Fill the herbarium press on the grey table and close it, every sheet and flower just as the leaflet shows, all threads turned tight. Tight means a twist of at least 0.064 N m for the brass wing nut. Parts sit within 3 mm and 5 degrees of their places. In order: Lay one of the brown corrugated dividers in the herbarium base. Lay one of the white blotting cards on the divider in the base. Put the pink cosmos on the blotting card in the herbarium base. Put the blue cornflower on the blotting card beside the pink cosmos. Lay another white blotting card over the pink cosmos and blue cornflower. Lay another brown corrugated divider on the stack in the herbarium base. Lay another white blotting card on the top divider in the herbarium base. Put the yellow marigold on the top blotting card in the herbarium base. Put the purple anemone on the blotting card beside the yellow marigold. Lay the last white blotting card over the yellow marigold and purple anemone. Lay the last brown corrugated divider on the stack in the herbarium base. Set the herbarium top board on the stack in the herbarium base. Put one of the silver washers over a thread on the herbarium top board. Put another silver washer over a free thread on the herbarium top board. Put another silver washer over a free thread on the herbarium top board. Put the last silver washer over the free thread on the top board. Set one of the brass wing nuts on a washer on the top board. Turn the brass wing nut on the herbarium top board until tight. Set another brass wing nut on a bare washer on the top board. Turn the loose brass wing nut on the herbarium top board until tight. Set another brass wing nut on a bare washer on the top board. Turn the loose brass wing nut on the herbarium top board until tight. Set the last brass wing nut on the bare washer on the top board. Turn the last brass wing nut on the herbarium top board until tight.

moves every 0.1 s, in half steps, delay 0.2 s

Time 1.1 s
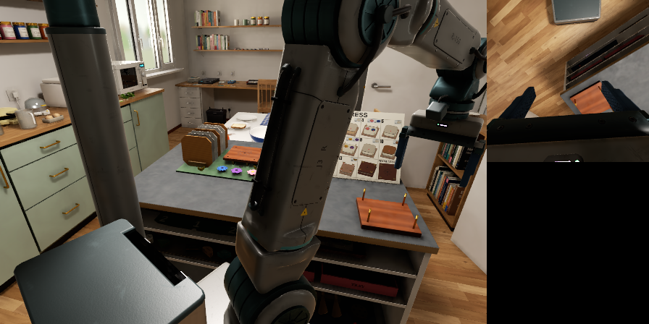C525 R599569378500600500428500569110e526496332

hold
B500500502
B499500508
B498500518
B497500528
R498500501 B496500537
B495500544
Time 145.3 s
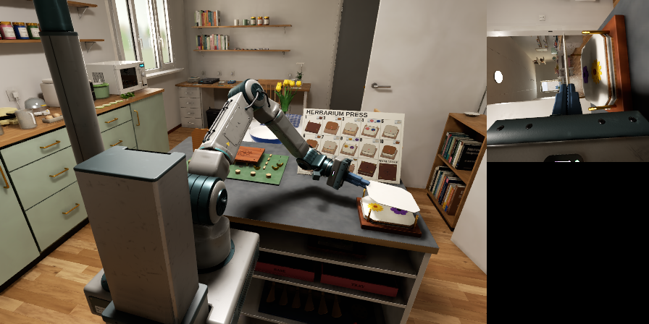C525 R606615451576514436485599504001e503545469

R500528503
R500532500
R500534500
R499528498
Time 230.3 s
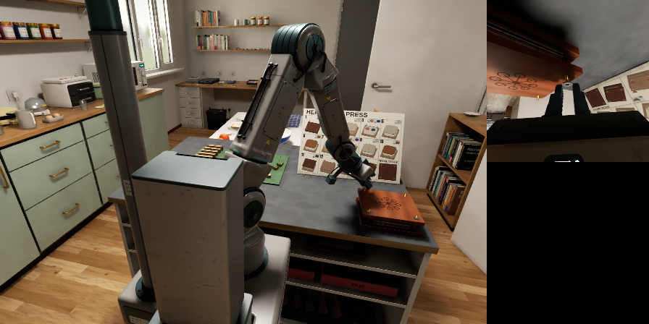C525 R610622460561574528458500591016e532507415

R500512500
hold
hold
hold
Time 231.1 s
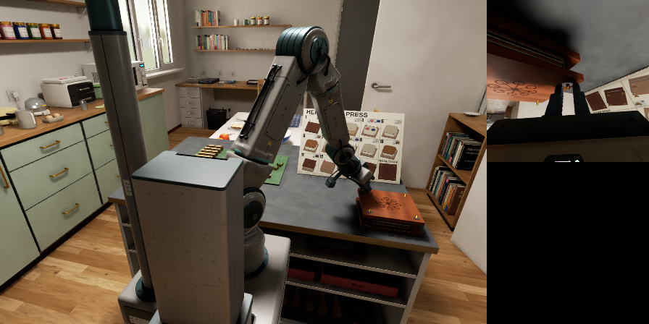C525 R610625460561575528458500591026e533508416

hold
R500480500
R495460504497498500500
R478462517490490500503e452482506
R460482533483482501500
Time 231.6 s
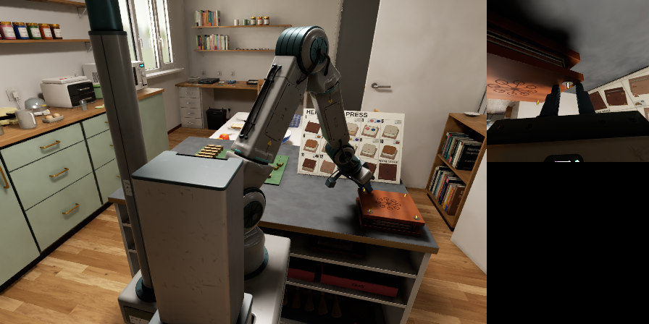C525 R610622460561575528458500591026e530507415

R453494541477476500500
R445496547476472501500
R439498552474468499500
R434502555473466501500
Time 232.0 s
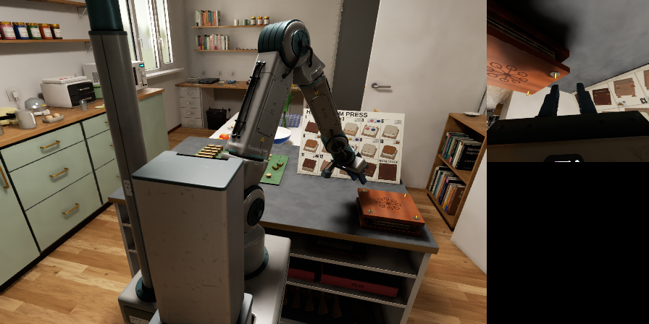C525 R602618467557578526446511584029e517506424

R425504563468456501500e421518555
R409506575462446504500e427518546
R401510581458436504500e436520539
R397514583455432504500
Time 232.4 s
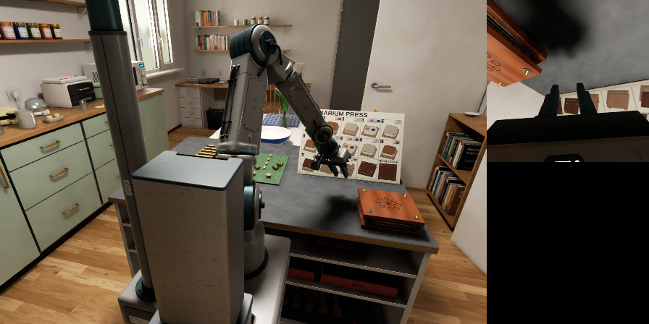C525 R588618479549584524425526561029e501509435

R397514583458428504500
R396512582459426506500
R396512582464424509500
R396514584468424511500
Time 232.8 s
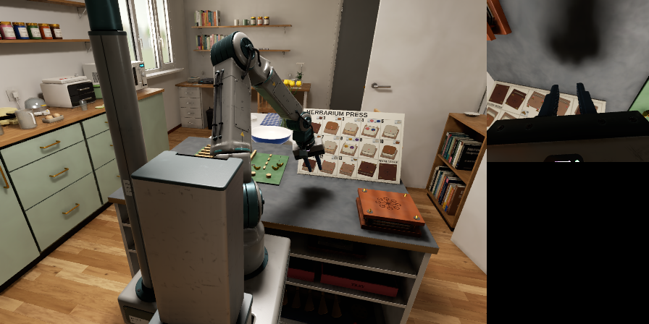C525 R566621496536592518407535509029e492513441

R397512583473424513500e505522529
R397512583474424512500
R397512583477426513500
R400514584480430513500
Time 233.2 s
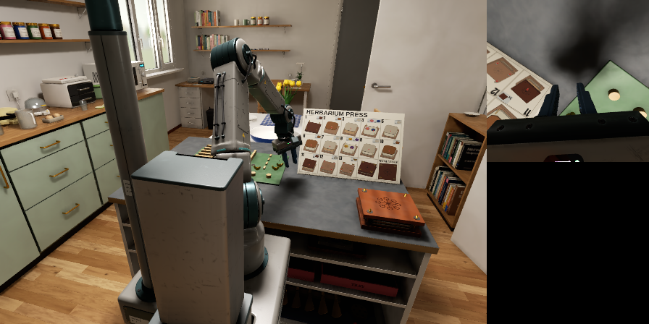C525 R545623513520597511415523452029e492518447

R402514585483436513500
R402514585485440514500
R410512576491446514500
R427510563494456512500
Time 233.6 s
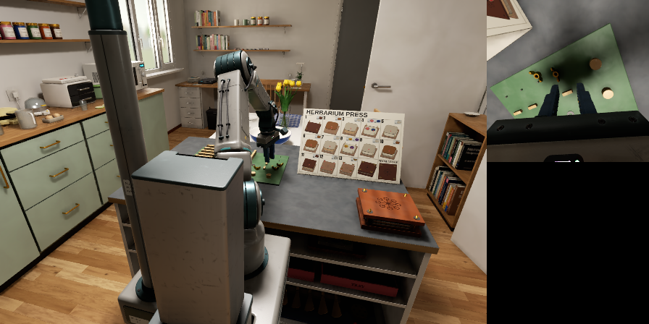C525 R525626530508600503447507415029e494527457

R453506541497472510500
R479502519
hold
R502498499
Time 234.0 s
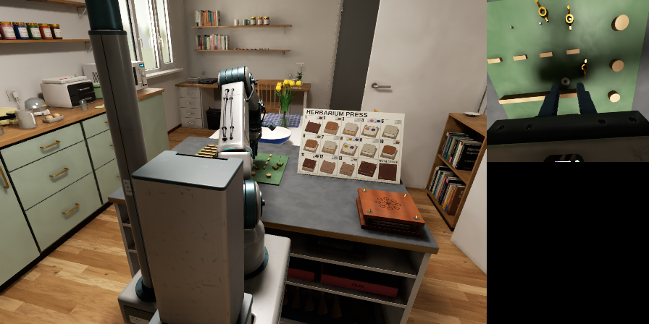C525 R511628542500600500472500404029e495535462

R500500500500500500496
R501510502e494508505
R504524502
R505538504
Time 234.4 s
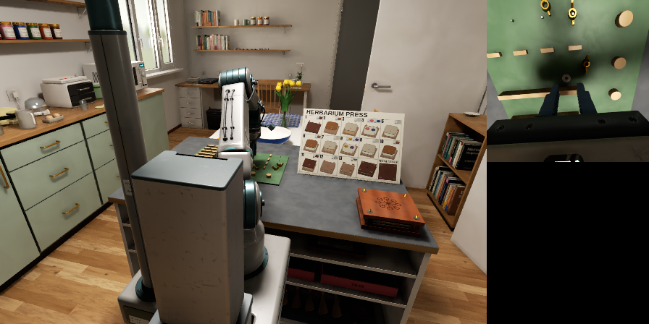C525 R511628542500600500472500404025e494535463

R505544504
R503540500
R502534499
R500520500
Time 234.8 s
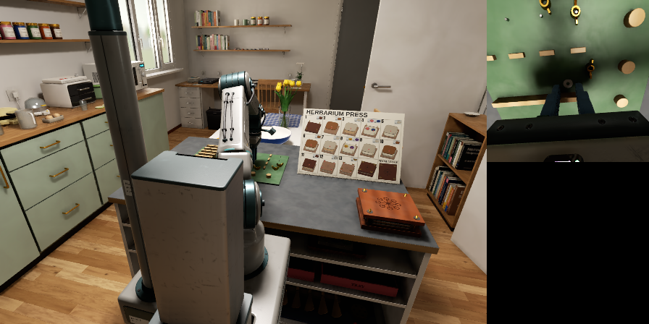C525 R512636542500600500472500404025e495539465

hold
R500502500
hold
R500500500500500500488
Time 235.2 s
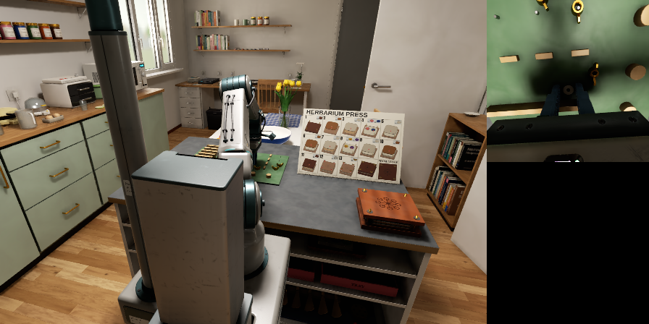C525 R512639542500600500472500404025e495540466

hold
hold
R502500499500500500494
R502500499500500500494
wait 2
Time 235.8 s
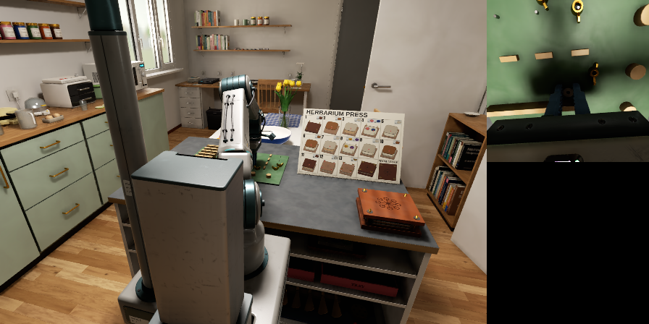C525 R512639542500600500472500404016e495540466

hold
R500484500
R503464498502502499500
R522450489508510494500
R543448474519522488500
R574454459532538483500
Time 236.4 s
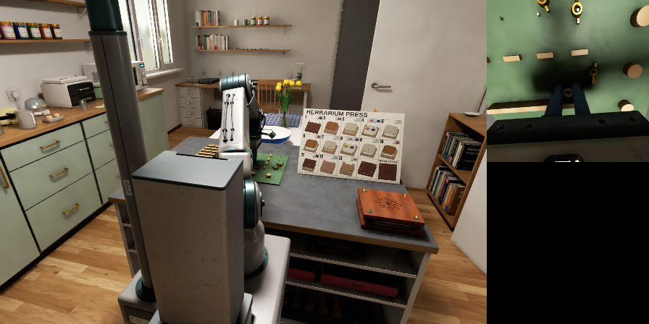C525 R513635542501600501471501404016e494536463

R594460446543548480500
R607466439548552484500e487426427
R608466437552552488500
R609468435548550494500
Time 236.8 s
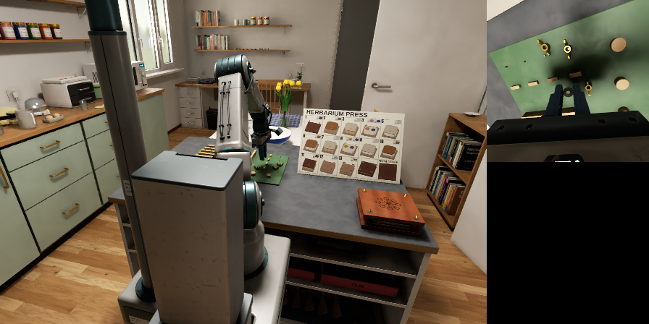C525 R529626533515596523448528419016e492520449

R609470432544548499500
R609474432539548505500
R608478430536548511500
R603480431532546516500
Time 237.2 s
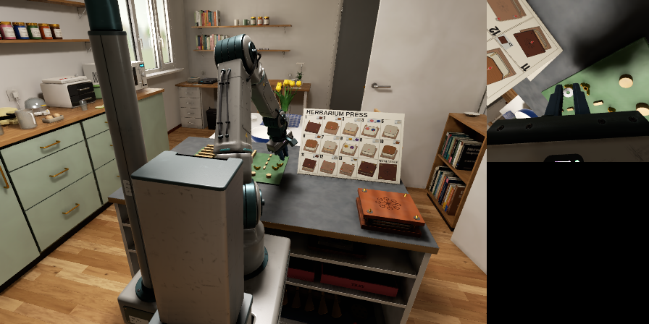C525 R551620519531584545426551456016e500510436

R601482431527544519500
R599484432524542522500
R601486431522542526500
R604490426519544528500
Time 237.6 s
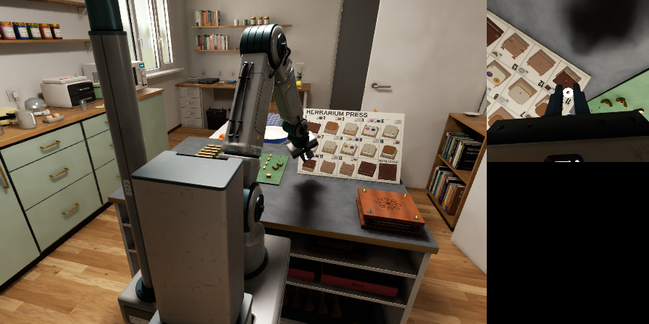C525 R572616505537577552412547493016e519506423

R607492423514544532500
R605496423510546533500e555508453
R605498423507548535500e547510466
R604502418501548537500e539514488
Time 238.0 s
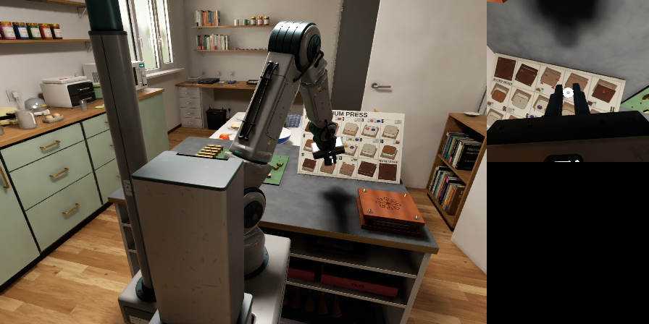C525 R593614490537579550407527527016e533506411

R601504421494548542500e534520509
R596508422487548543500
R595512420480550546500
R594514418474550545500
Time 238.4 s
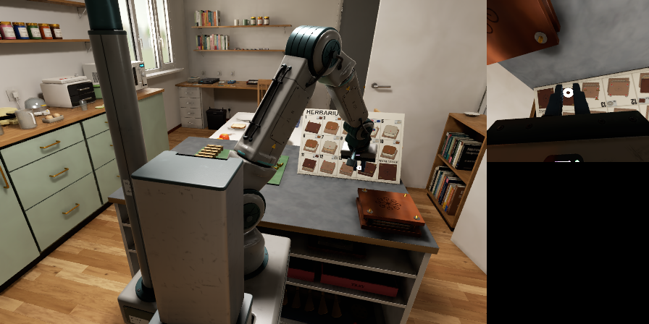C525 R614614474529588537418503557016e541511411

R594514418467552543500
R581512428467548535500
R565508440471540525500
R541504461481524515500
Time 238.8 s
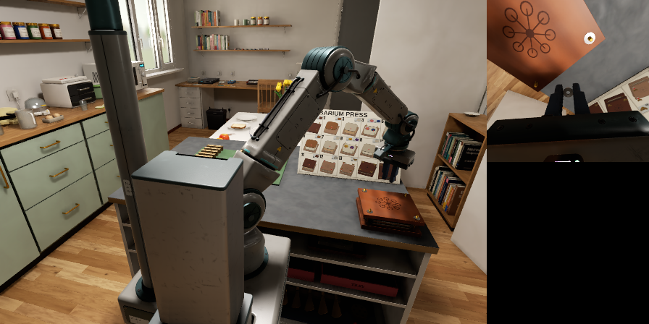C525 R633617457508599512445495583016e555525421

R517500482492510506500
hold
hold
hold
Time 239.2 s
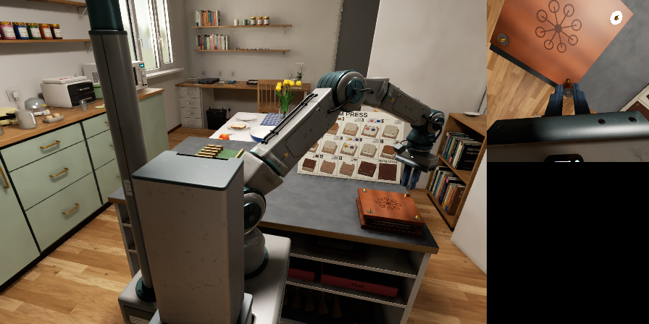C525 R640618450500600500458500591016e561532423

hold
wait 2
R501500502
hold
hold
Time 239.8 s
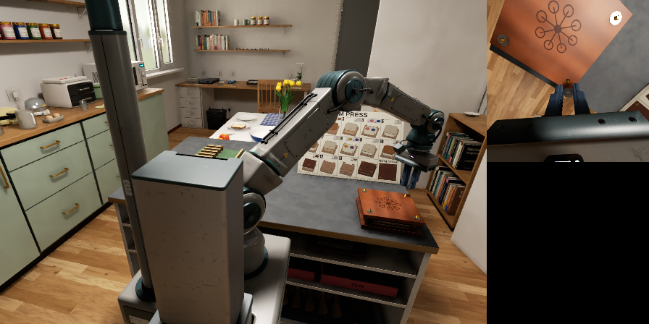C525 R640618451500600500458500591016e561532423

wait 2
R497504500
R496510498
R496512498
R498512497
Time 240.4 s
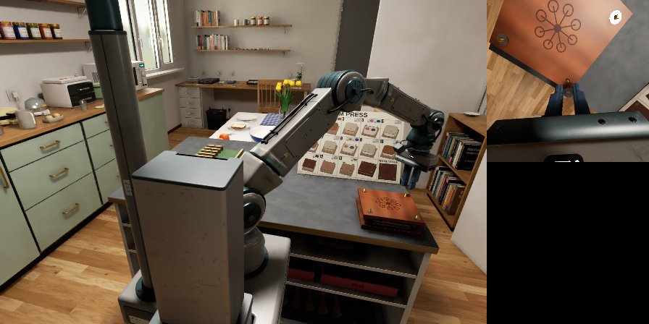C525 R640618451500600500458500591016e561532423

R498512497
R496512498
R496510498
R497510500
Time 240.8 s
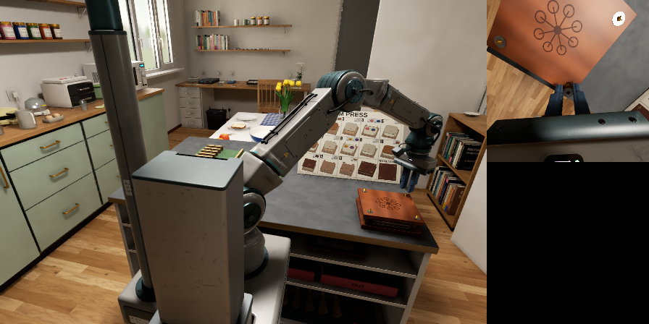C525 R639621450500600500458500591016e561532423

R499510498
R499512498
R499512498
R500512500
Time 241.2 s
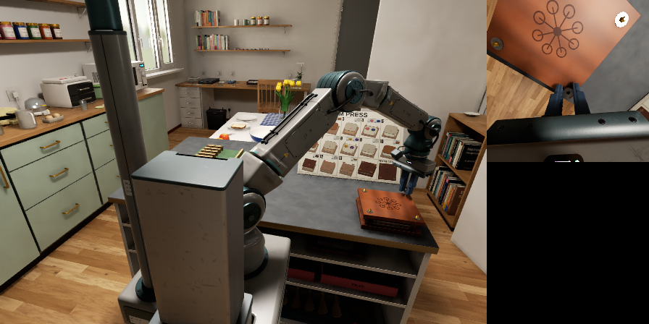C525 R639623450500600500458500591016e561533423

R500512500
R500512500
R500508500
hold
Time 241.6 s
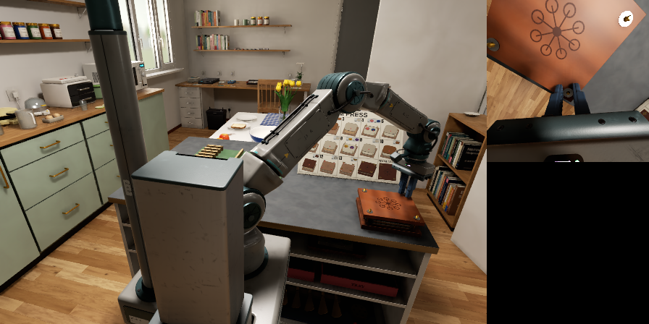C525 R639625450500600500458500591016e561534423

hold
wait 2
R500500500500500500510
R500500500500500500509
hold
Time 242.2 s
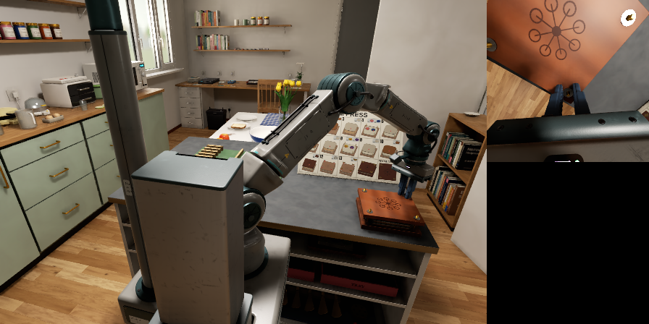C525 R639626450500600500458500591016e562534424

hold
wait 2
R498476501500500500503
R491456504500496500500
R459454526500478500500
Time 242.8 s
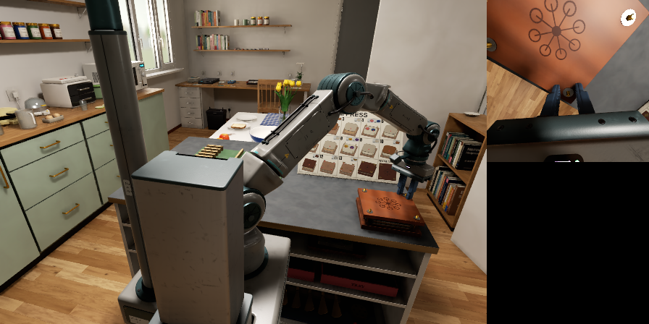C525 R639626450500600500458500591025e561533423

R422472547500460500500
R397484566500446500500
R386492572500440500500
R383498574500436500500
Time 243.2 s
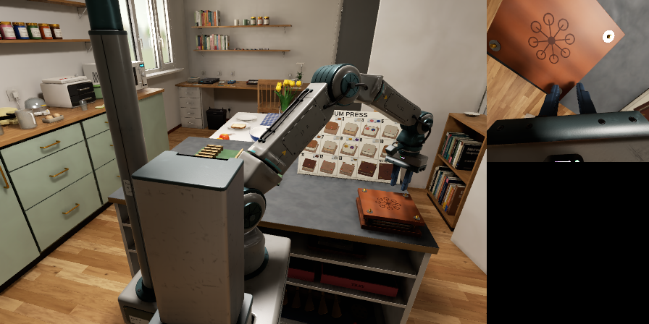C525 R628618456500600500442500581028e552524424

R383502574500436500500
R386502575500436500500
R386506575498438501500
R386508575498438501500
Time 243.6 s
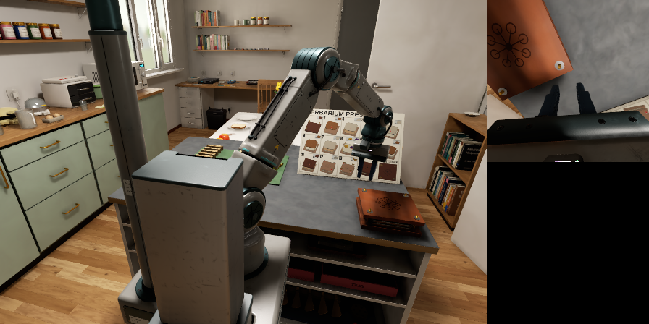C525 R605618471500600500412500547028e541517426

R386508575500438500500
R386508575500436500500
R387510576500436500500
R387512576500438500500
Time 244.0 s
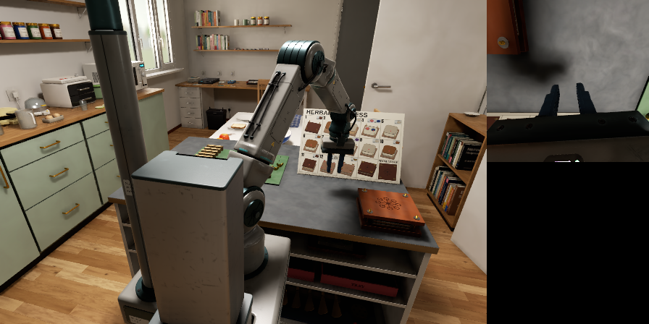C525 R581620487501600500400501504028e533515430

R387512576501438502500
R386510575501438502500
R387512576500438500500
R387512576500440500500
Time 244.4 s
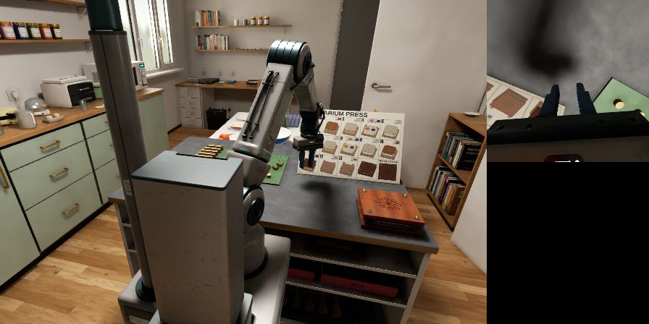C525 R558622502500600500408500460028e527516436

R387512576500440500500
R389512575501440502500
R390514574501442502500
R406512564500450500500
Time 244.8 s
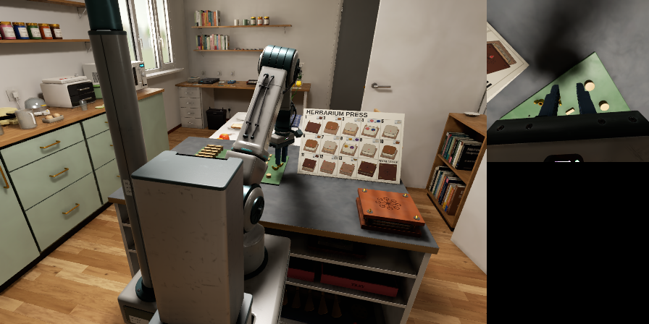C525 R535624518500600499434500425028e522521445

R426508549500460500500
R458504527501478502500
R487502510
hold
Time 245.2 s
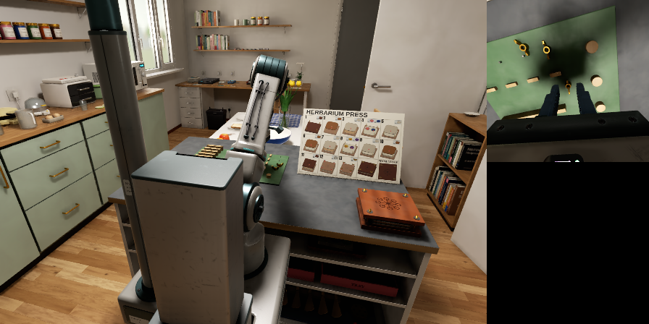C525 R518627529500600499460499408028e518526452

hold
hold
hold
hold
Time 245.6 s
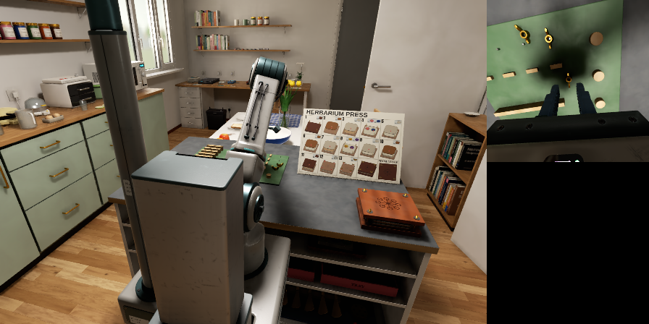C525 R516627531500600500463500407028e518527453

R499498498
hold
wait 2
R500516500500500500497
R500532500
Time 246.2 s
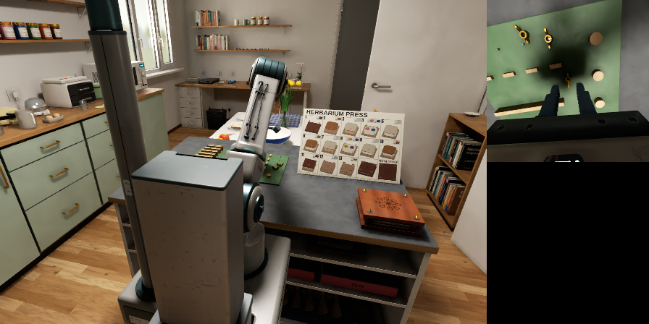C525 R516627531500600500463500407028e518527453

R500546497
R500550497
R500542500
R500532500
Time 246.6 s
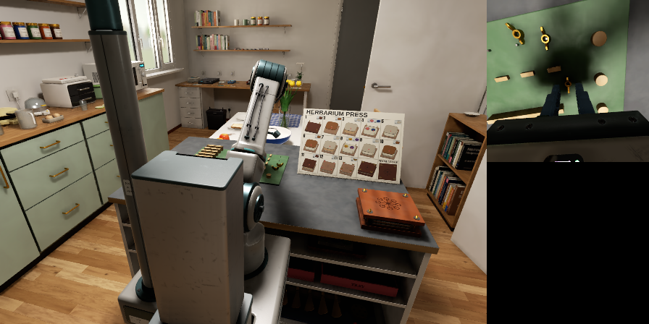C525 R516635530500600500463500407025e518530455

R500516500
R502506499
hold
hold
